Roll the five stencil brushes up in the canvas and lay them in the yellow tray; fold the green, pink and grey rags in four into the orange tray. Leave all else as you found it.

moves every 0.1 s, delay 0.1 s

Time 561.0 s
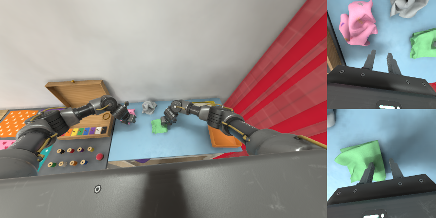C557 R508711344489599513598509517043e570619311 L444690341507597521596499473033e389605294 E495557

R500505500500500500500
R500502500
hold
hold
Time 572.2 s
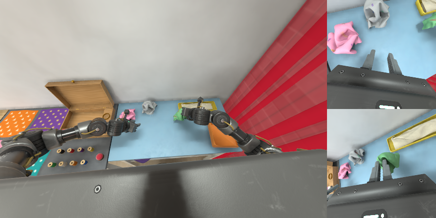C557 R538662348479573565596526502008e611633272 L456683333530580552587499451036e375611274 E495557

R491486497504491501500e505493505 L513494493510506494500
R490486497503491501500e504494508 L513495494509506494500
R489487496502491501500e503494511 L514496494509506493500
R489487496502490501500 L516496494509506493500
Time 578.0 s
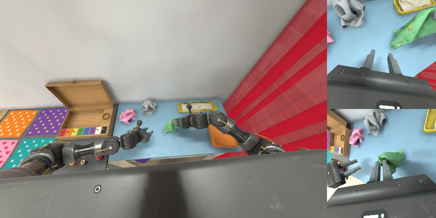C557 R520674333444574536581540543008e613632274 L479687321538574555585496448036e387626267 E495557

R515516504497501500500 L503505501492492500500
R516516503497501500500 L503505502491492500500
R516517503498501500500 L503506502491492500500
R516517503498501500500 L503505502492492500500
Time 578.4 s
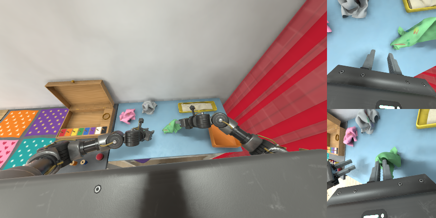C557 R527681334444576534581542541008e615631271 L480689322531581550591490459036e391627269 E495557

R516517504497501500500 L504505501492492499500
R515516504497501500500 L504506501492492499500
R515516504498501500500 L504506500492492500500
R515517503498502501500 L503506501491492500500
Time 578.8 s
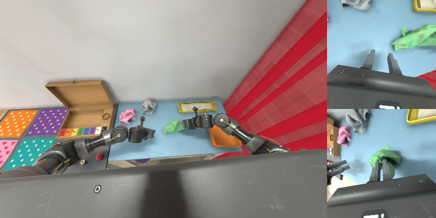C557 R533688336444577532582544538008e617630270 L482691323527586544595485472036e397630270 E495557

R516517503498502501500 L504505501491492500500
R516517503498502500500 L504505501491492500500e521506506
R515517504498502500500 L504505501492492500500
R515518504498502501500 L504505502492492500500
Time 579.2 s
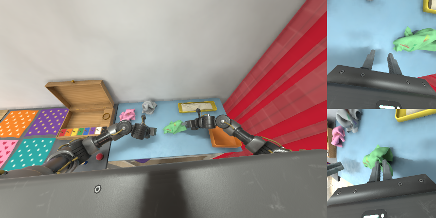C557 R540696338445577531582545534008e618630269 L483693323522591536597482485036e405633272 E495557

R514518504498502501500 L504506501492492500500
R514517503498502500500 L503505501493493500500
R513515503498502500500 L503504501494494500500
R511511502498502500500 L502502501496496500500
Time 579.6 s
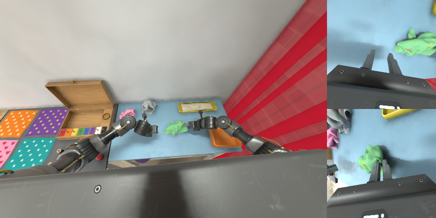C557 R546703339445578530583547530008e618630269 L485696324519594528598480498036e413635273 E495557

R507508502 L501501500497497500500
R504505501 L500501500
L501501500499499500500
R501501500
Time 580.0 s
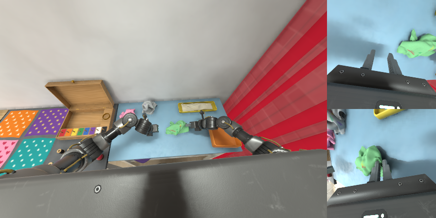C557 R549706340445578530583548529008e618630269 L485696324518595525598480502036e417636274 E495557

hold
R500500500
hold
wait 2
R500499500500500501506
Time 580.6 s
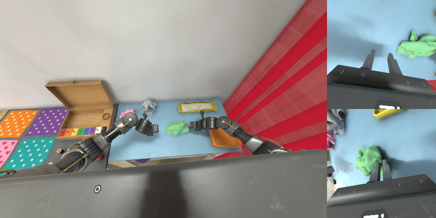C557 R549706340445578530583548529008e618630269 L485696324518595525598480503036e417636274 E495557

L501500500500499500500
R501498499500500500520 L503501500499498500500
R502495498502499500500 L505501500499497500500
R505491498504497500503 L506502501499495500500
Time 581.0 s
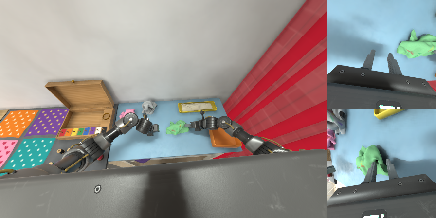C557 R549705340444577530583548529028e618630269 L486697324518595525598480505036e418636274 E495557

R508487497506494500500 L507502500498494500500
R510484496508492501503 L509502500498494499500
R512483494509490501500 L509503501498493500500
R513482493510490501500 L511504501498492500500
